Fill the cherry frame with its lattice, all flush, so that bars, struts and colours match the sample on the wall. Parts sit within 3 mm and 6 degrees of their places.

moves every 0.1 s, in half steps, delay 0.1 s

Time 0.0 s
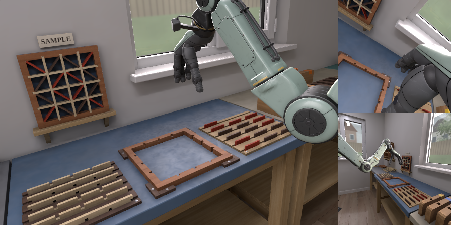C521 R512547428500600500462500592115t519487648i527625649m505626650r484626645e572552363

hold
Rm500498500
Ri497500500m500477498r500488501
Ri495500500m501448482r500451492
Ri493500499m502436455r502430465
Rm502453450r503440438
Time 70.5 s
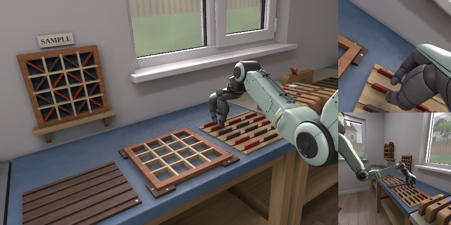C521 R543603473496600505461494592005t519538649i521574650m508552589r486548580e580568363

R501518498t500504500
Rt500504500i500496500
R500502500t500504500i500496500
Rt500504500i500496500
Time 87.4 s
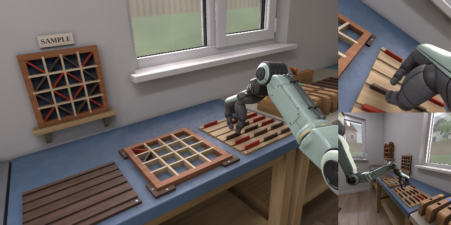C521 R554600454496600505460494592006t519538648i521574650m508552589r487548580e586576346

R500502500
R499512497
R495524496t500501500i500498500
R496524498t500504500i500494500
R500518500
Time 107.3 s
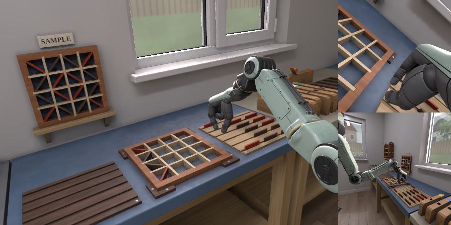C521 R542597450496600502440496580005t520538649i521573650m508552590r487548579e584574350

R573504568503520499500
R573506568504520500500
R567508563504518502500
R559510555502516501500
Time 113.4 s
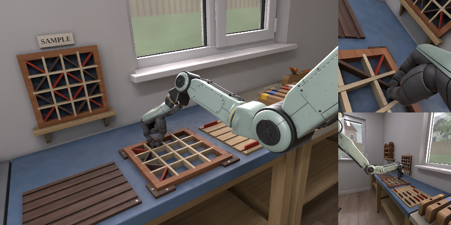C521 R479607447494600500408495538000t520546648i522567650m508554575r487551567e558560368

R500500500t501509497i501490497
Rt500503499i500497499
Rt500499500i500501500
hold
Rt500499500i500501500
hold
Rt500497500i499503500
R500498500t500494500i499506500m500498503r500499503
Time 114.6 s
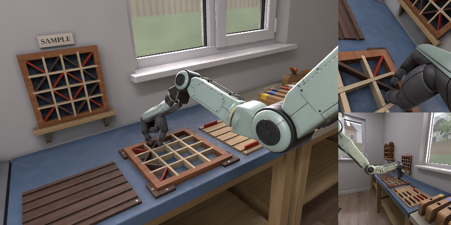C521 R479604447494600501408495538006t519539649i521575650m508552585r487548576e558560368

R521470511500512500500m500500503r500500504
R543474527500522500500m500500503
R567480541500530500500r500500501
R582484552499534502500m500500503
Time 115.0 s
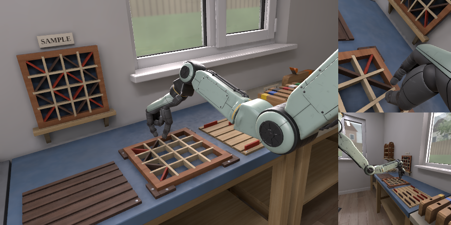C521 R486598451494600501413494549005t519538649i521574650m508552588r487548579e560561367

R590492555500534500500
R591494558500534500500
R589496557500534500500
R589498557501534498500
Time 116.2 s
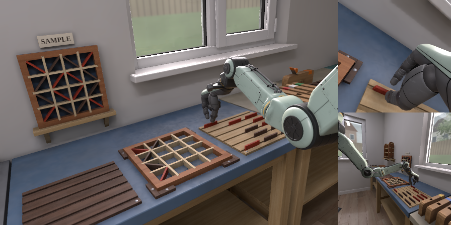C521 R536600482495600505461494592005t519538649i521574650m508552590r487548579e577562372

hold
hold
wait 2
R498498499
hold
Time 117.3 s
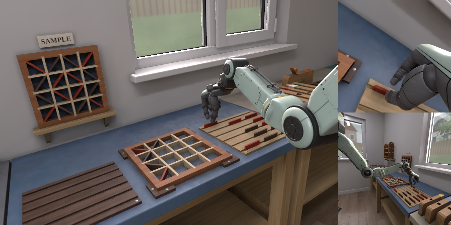C521 R536601482496600505461494592005t519538649i521574650m508552590r487548579e577562372

R502520501i501494500
Rt500505500i501494500
Rt500504500i501494500
Rt500505500
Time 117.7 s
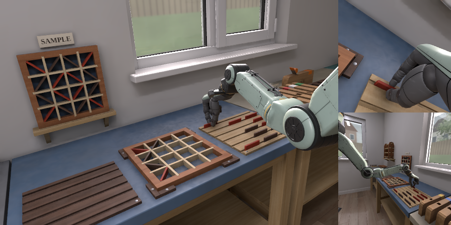C521 R537606482496600505461494592000t519543649i522568651m508552590r487548579e577563371

Rt500503499i500495498m500500499
R500492500t501508497i501491496m500500497r500501497
R500482500t501513495i502486494m500499496r500500496
R499468502i502487495m500500496
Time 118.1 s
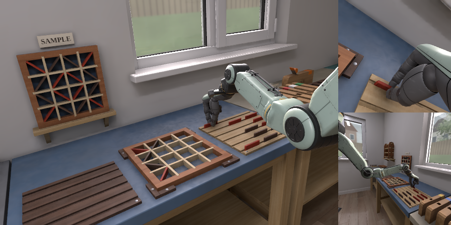C521 R537605482496600505461494592000t519544649i522566651m508552589r487548579e577563371

R497462497500498500500i502487495m500500496r500500497
R483468484500488500500m500500496r500500497
R466480468498480499500t502512496m500500496r500500497
R451488451498476499500m500500496r500501497
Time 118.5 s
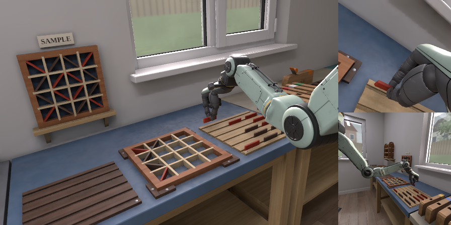C521 R535598481495600505457493590000t519545648i522565650m508552583r487549574e577562372

R437492439500472500500m500500496r500501497
R432496434500470500500
R432496434500470500500m500501497r500501497
R432500434497470501500
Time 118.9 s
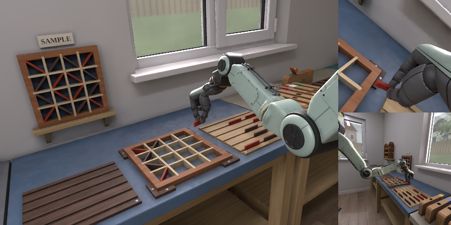C521 R522596468495600504440494579000t519545648i522565650m508552579r487549571e574565367

R433502433497472501500
R432504434499472502500m500501498r500502499
R432506434497470501500
R434506435498470499500
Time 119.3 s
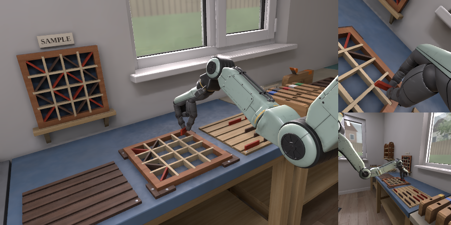C521 R507596454494600503424494564000t519545648i522565650m508553577r487551568e571567362

R434506435500470500500
R439510439499472502500
R446512447497476501500
R462514462497484501500
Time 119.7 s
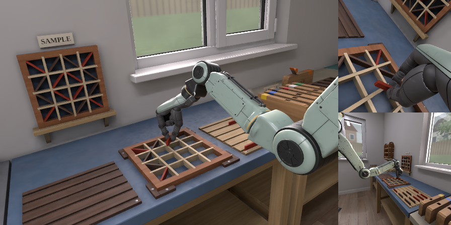C521 R492598439494600501411494545000t519545648i522565650m508554575r487552568e566568358

R478512480
R492506492499498502500
hold
R500500500
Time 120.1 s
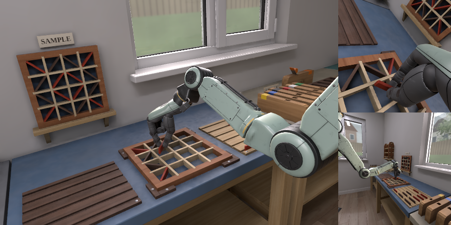C521 R487600434494600500408494538000t519545648i522565650m508554575r487552568e565568357

hold
R500500500501500498500
R498502499507502494500
R496504498513502490500
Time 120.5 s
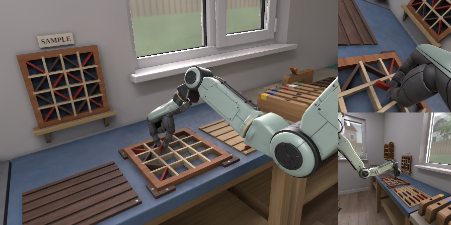C521 R487601434495600501408495538000t519545648i522565650m508554575r487552568e565568357

R498506495512502492500
R500508496510500496500
R500506496505500498500
R498502495500500500500
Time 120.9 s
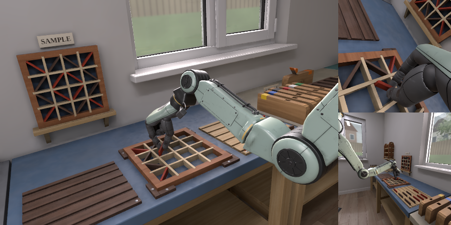C521 R486602433500600509408496539000t519545648i522565650m508554575r487552568e564569354

R499502497495500502500
R502506501490500502500
R502514505488500503500
R500518504488500503500
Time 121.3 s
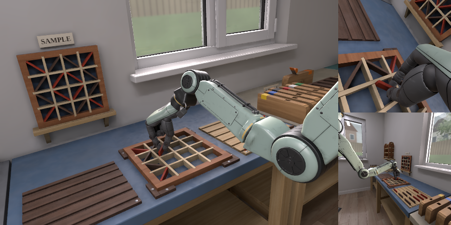C521 R486603433498600504408497539000t519545648i522566650m508554575r487552568e564569354

R501518503493500501500
R501516503
R500510500
hold
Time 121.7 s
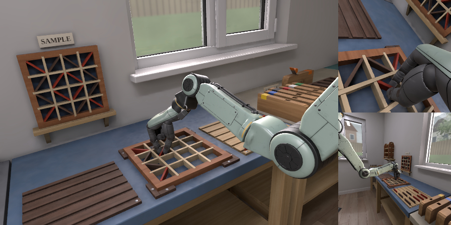C521 R486607433497600500408498539000t519545648i522565650m508554575r487552568e564568356

hold
hold
Rt501506498i501493498
R499500502t500501500i500500501
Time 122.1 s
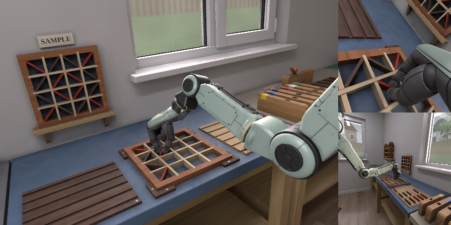C521 R486607433497600500408498539000t519545648i522565650m508554575r487552568e564568356

Rt500499500i500501500
hold
Rt500499500i500501499
hold
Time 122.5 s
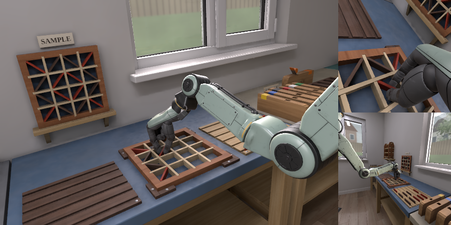C521 R486607434497600500408498539000t519543649i522567650m508554575r487552568e564568356

Rt500495500i499506500m500500501r500500501
Rt501494500i499507500m500500502r500498505
R500494500t501495500m500499508r500497508
R500486500t501499500i500502500m500497508r500497508
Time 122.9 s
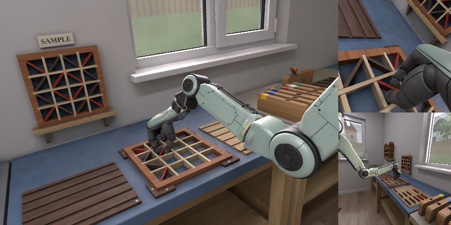C521 R486607434497600500408498539006t519538649i521573650m508554577r487551571e564568356

R500474500t500501500m500499508r500499506
R504468500500502500500m500501505r500499504
R526470500500510500500m500502504
R552476500500520500500m500500503
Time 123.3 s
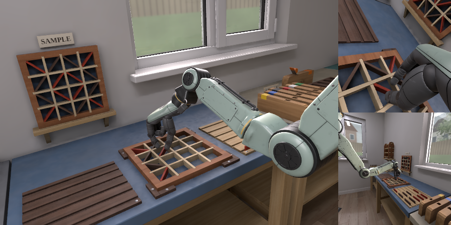C521 R487601434497600500409497541006t520538649i521574650m508553586r487548579e564568357

R579482499499524502500m500500502
R598486500499528502500m500499502
R606490501500530500500
R608494500500528500500
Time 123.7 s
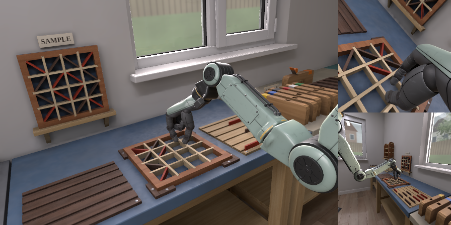C521 R509597434496600501420496560005t519538649i521574650m508552590r487548579e575574348

R608498500500528500500
R606498501501528498500
R606500501501528498500
R606504501500530500500
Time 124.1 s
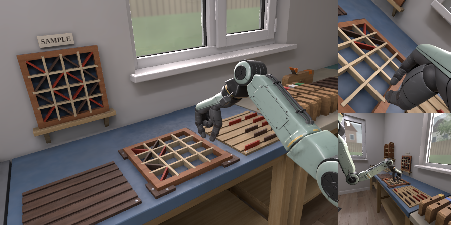C521 R530596434495600503433495574005t519538649i521574650m508552590r487548579e582577341

R608506500500530500500
R606506501501528498500
R597510502501526498500
R586514502500524500500
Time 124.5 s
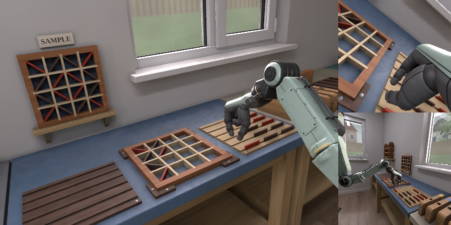C521 R553597434495600504451494587005t519538649i521574650m508552590r487548579e588579332

R563516500500516500500
R537514500501508498500
R515510500
hold
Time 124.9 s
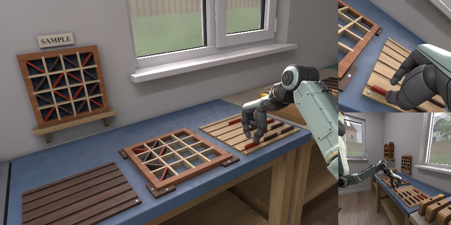C521 R565600434495600505461494592005t519538649i521574650m508552590r487548579e591580327

hold
hold
R500512500
R501526498500502500500t500502500i500498500
R501526498t500505500i500495500
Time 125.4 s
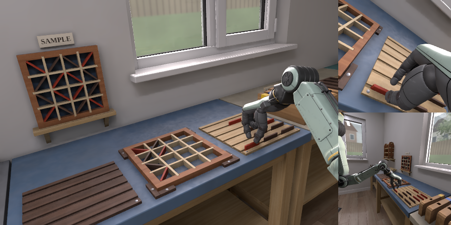C521 R565602434496600505461494592005t519538649i521573650m508552590r487548579e591580326

R498520499i500495500
R500510500t500505500i501494500
Rt500504500i501494500
R500502500t500504500i501494500
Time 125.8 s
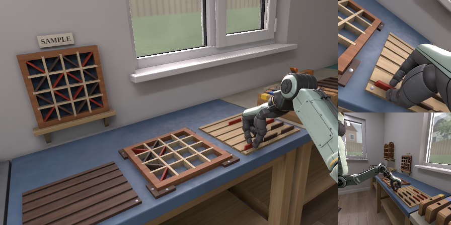C521 R565606434496600505461494592000t520543649i522568651m508552590r487548579e591580325

R500500500t500503499i500496499
R500492500t500507497i501492496m500500497r500501498
R500482500t501512495i502488494m500499496r500500496
R500468500t501514495
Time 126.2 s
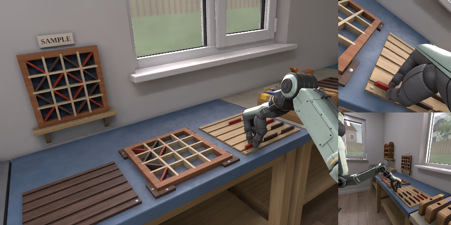C521 R565605434496600505461494592000t519543649i522565651m508552589r487548579e591580325

R496462498t502514496i502487495m500500496r500500497
R476468494500510500500t502512497m500500496r500500497
R454480491498520499500m500500496r500500497
R430488486498526499500m500500496r500501497
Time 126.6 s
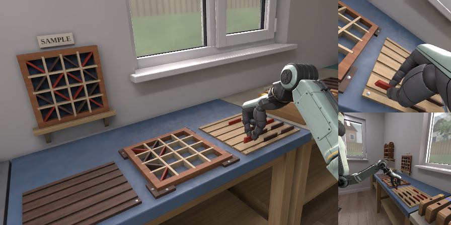C521 R563598433496600505464494593000t519546648i522566650m508552584r487548574e590580327

R414492483500528500500m500500496r500501497
R408496481500528500500
R408498481500528500500m500501497r500501497
R408500481500528500500
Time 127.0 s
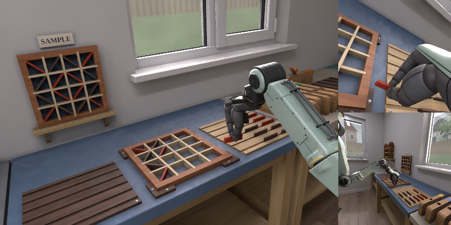C521 R546596430498600505485494599000t519546648i522566650m508552579r487549571e586580327

R406500482499528502500
R404502481499530502500m500501498r500502499
R405504479500530500500
R405506479500530500500
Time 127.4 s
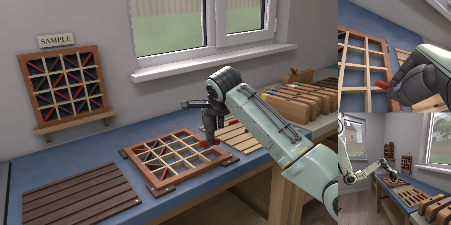C521 R525596426499600506507494600000t519546648i522566650m508553577r487551568e577578332

R404508481499530502500
R410510482499528502500
R420510484500526500500
R442510488500518500500
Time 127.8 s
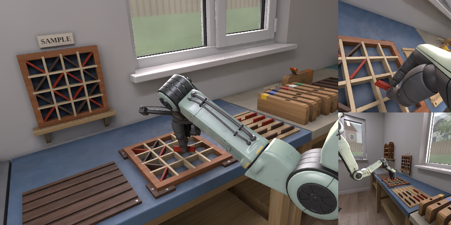C521 R504598421500600506530494595000t519546648i522566650m508554576r487552568e562574338

R466512494499508502500
R486508496
hold
R500500500
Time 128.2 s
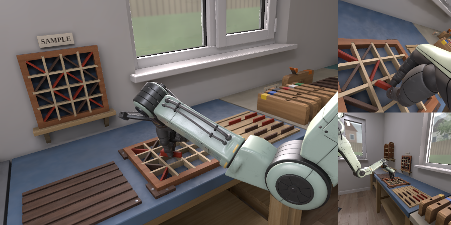C521 R495601419500600506538494592000t519546648i522566650m508554576r487552568e555571340

hold
R500500500498500499500
R499502502496502494500
R497504503492502488500
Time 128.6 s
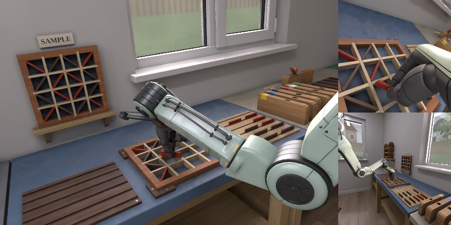C521 R495601419500600505538495592000t519546648i522566650m508554576r487552568e555571340

R495506502493500486500
R496508500496500490500
R496506500498500495500
R495502502
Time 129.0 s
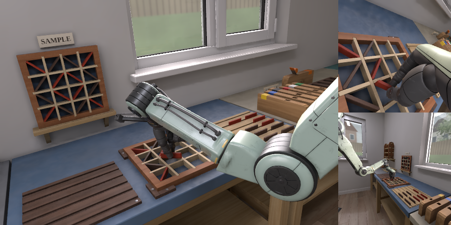C521 R494602420509600501539496592000t519546648i522566650m508554576r487552568e550568343

R497502501500500504500
R500504500502500510500
R503510499503500512500
R505518498503500512500
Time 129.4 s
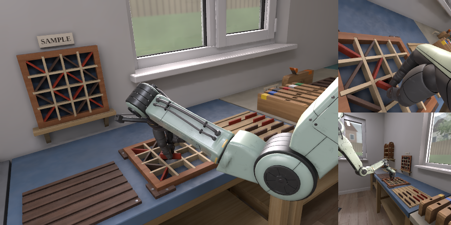C521 R494603420506600501539496592000t519546648i522566650m508554576r487552568e551568343

R503520499503500508500
R500520500
R500512500
Rt503512496m500501500
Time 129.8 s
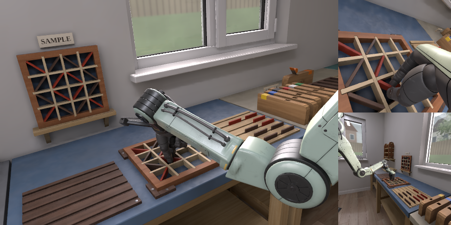C521 R494607420501600503539497592000t519546648i522566650m508554576r487552568e555570340

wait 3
Rt503510497i502488496
Rt501504499i501495499
Rt500499500i500501500
hold
Rt500499500
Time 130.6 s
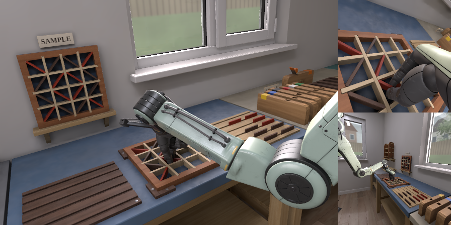C521 R494607420501600503539497592000t519545649i522568651m508554576r487552568e555571340

Rt500499500i500501500
Rt500498500i499502500
R500498500t500494500i499507500m500500502r500499502
R500492500t500495500i499506500m500498505r500498506
R500486500t500497500i499504500m500498509r500499506
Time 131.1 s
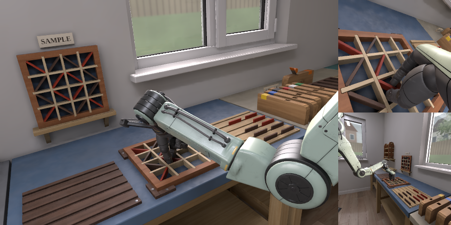C521 R494607420501600503539497592004t519540649i521572651m508554577r487551569e555571340

R500476500i500501500m500499505r500499507
R503468503501498503500m500498505r500499506
R523470512502490501500m500499504r500498505
R550476521500482500500
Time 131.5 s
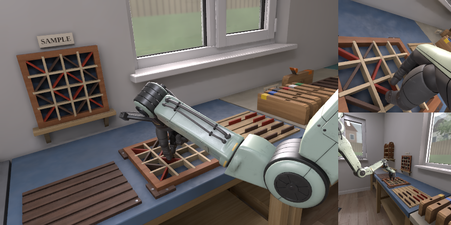C521 R495601420500600504537497593005t519539649i521574651m508551585r487549578e555570341

R576482530500478500500m499500503
R595486538502474501500m499501502
R599490542502474501500
R599492542502474501500m500501501
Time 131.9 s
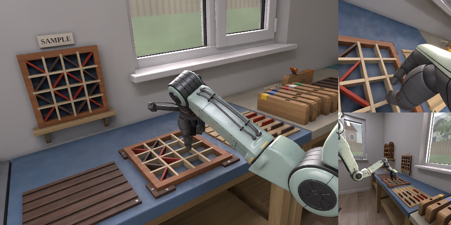C521 R516597429499600504518496598005t519539649i521574651m508552589r487548579e570576338

R599496542503474499500
R601498543503474499500
R601498543502474501500
R600500540502474501500
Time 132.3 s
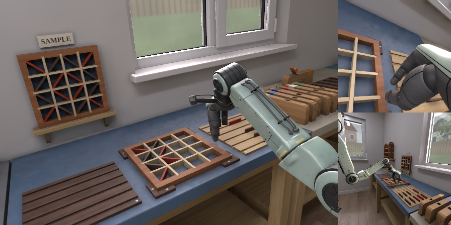C521 R538597438497600504497495600005t519539649i521574651m508552589r487548579e581578336

R600500540503474499500
R601502543503474499500
R601504543503474499500
R598506541501474498500
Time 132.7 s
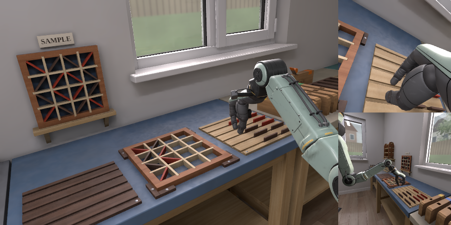C521 R558597446496600505479494598005t519539649i521574651m508552589r487548579e586578338

R592508539501476498500
R581512534502480501500
R555514523502486501500
R531512513
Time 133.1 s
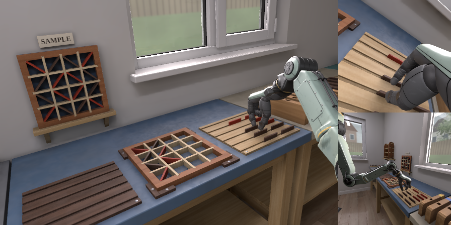C521 R577599454495600505463493592005t519539649i521574651m508552589r487548579e592576345

R513506505501498498500
hold
hold
R502514501
